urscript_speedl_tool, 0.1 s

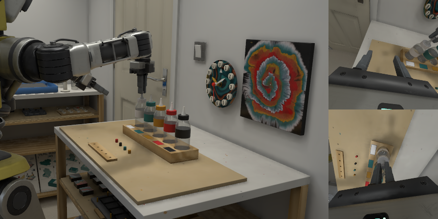R -83 250 1512, 0 100 1, 54 -1 84, 10. L -259 274 1605, 72 57 41, 50 0 -87, 61. Base. Camera 448, 1 21 98, 100 -3 0

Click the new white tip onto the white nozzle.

speedl(in_tool([0.002, 0.004, -0.049, 0.00, 0.00, 0.00]), a=5) # right
rq_move(255) # right
speedl(in_tool([0.000, 0.000, 0.000, 0.00, 0.00, 0.00]), a=5) # left
rq_move(114) # left
set_base([0.000, 0.000, 0.00])
